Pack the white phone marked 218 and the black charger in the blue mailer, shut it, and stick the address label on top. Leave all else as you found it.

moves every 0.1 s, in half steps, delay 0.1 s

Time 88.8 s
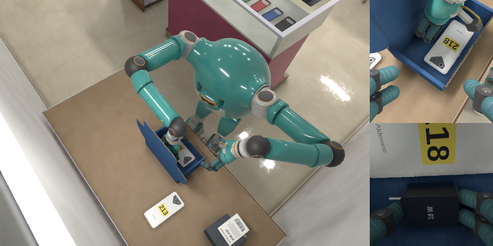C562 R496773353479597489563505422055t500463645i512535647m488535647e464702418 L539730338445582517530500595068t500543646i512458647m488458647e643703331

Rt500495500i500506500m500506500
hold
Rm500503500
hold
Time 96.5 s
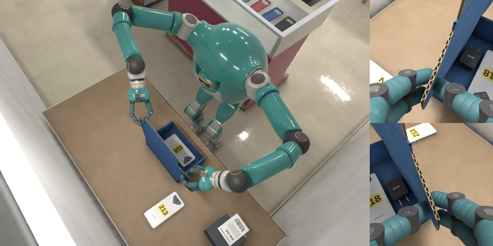C562 R472738376507568427401499489000t500491645i512505645m488510647e443697489 L517737318430568521529500596000t500509645i512495645m488490647e618710344

R536502505499542499500 L511502532500458500500
R537502501499538499500e525470461 L509504535501462501500
R538504497499532499500 L506504535501468501500
R539506495501528499500t500505498i500494498 L505506537500472500500t500496499i500506498m500511496
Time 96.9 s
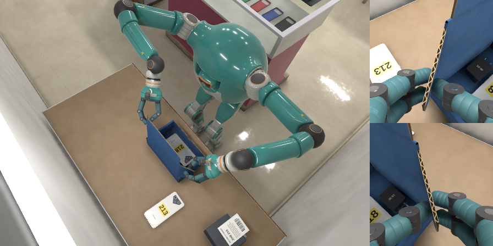C562 R478738378485567428402499519000t500492644i512507646m488510647e447690484 L520737324426567499499500600000t500508644i512494646m488490647e632706350

R536508493501524499500 L499508537500478500500
R536512490501518499500e519504450 L497510536501484499500t500495498i500509496m500507497
R536514490501514499500m500494498e500546446 L497512533500488497500i500507497m500505498
R532518491501510499500e487586443 L497516533500490497500
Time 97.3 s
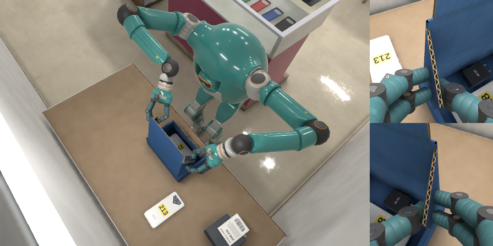C562 R485739377473567431406499535000t500491645i512510647m488506646e452687475 L521738331427567487483500599000t500509645i512491646m488494646e636705352

R527522497501506499500t500507497m500497499e489590450 L500520530501494499500i500509497m500502499
R524526503501502499500e491580462 L504526525501498499500
R524530506e496572472 L510530522501502499500
R520532508e495568479 L509530519
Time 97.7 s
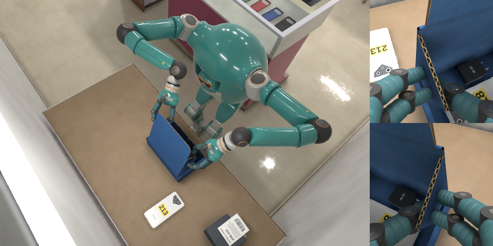C562 R490743378470567432408500540001t500491645i512513648m488506646e450704465 L523742336428567483477500597002t500509645i512486648m488494646e639705354

R517532508i500487495m500498499e496554486 L509530517500506500500
R518538510e497552489 L512536516t500495498i500515495m500501500
R516532509503494500500e497540494 L511532512500506497500
R513534509504492498500e494538500 L510534509501506496500
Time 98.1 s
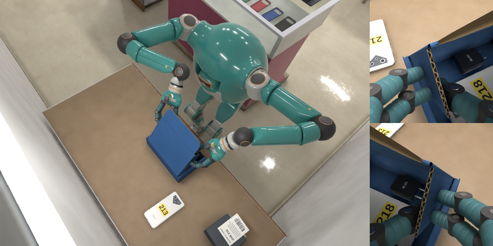C562 R493748381470567432408500540001t500491645i512513648m488506646e449715462 L526747339427567484479501598002t500509645i512486648m488494646e642704357

R508532510e493534505 L510532504501508496500
R503528511504494498500e493534507 L510528498
R501522511e492532509 L508522497i500515495
R498518509503496500500i500486495m500499500e493528507 L506516497501504496500i500515495m500505498
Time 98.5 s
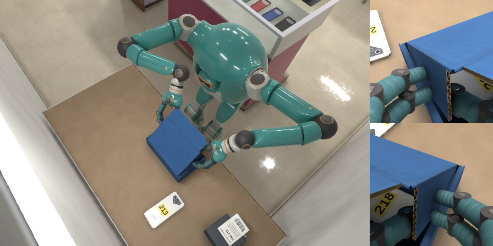C562 R495754383473568432407500537001t500490646i512511647m488505646e448722463 L529752339427567486482500598002t500510646i512489647m488494646e644703358

Ri500488495m500496498e495518506 L504512496
R497508506 L503508497500502497500
hold
hold
L500500500500500500500
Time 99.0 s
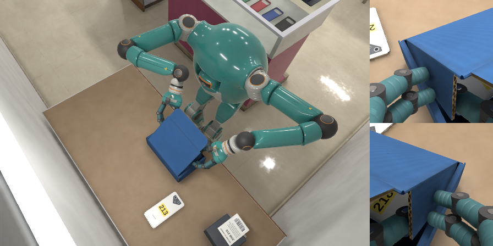C562 R495755384473567431407500536001t500488646i512510646m488502644e447726463 L529753339427568487483500599001t500512646i512490647m488498645e645703358

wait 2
Rm500499500
Rt500511495 Li500511495
Rt500518491i500484493m500494498 Lt500496499i500505498m500501500
Rt500527485i500477489m500487494 Lt500501500i500499500m500499500
Rt500527484i500476488m500487493 Lt500502500i500498500m500498500
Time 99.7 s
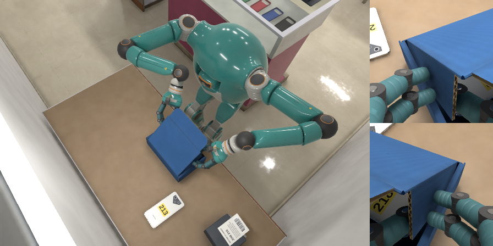C562 R495755384473567431407500536000t500488646i512510646m488502644e447726463 L529753339427567487482500598002t500513647i512491647m488498645e645703359

Lt500503499i500496500m500496500
Lt500503499i500495500m500495500
Lt500508499i500491500m500487501
Lt500509499i500492500m500486502
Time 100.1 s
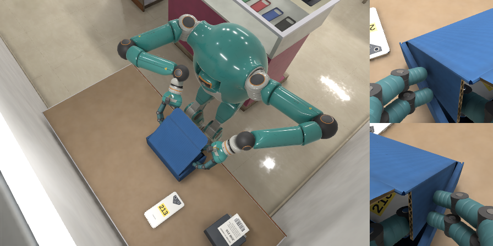C562 R494755384473568431407499536000t500489646i512509646m488501644e447726463 L529753339427568487483500598010t500517646i512487647m488494645e645703358

Lt500505500m500488502
Lt500501500
Lt500498500
L503502503m500498500
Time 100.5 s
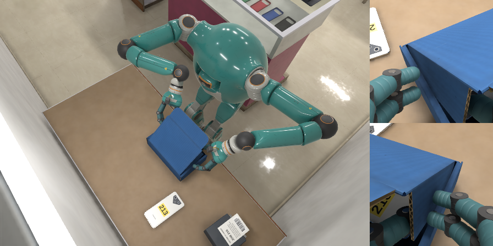C562 R494755384473568432407499536000t500489646i512509646m488502644e447726463 L529753339427568487483500599026t500523646i512480647m488481646e645703358

L509502505500502497500
L518498513
L527492521
L534488522500504500500
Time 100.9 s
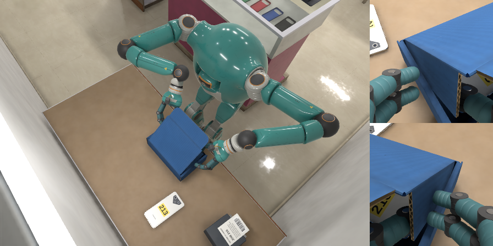C562 R494755384473568432407499536000t500489646i512509646m488502644e447726463 L532753341428568488484500599025t500522646i512480647m488480646e646703360

L536486514501512499500
L535488494501522499500
L533490473501532499500
L533488457501536501500t500494498
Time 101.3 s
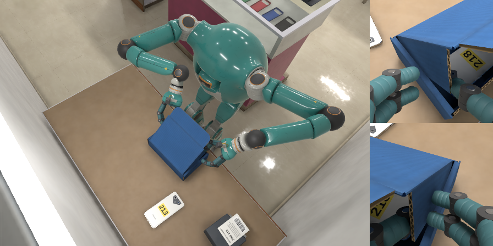C562 R495755384474568431406500535000t500489646i512507646m488501644e447726463 L539751343428569497495500600033t500530647i512480647m488480646e652701366

Rt500528484i500481489m500490494 L526484448504538501500t500487497
L498480439511538499500
L467478432520532496500t500506500i500493499m500493500
L437478432525520490500t500511500i500490499m500490500
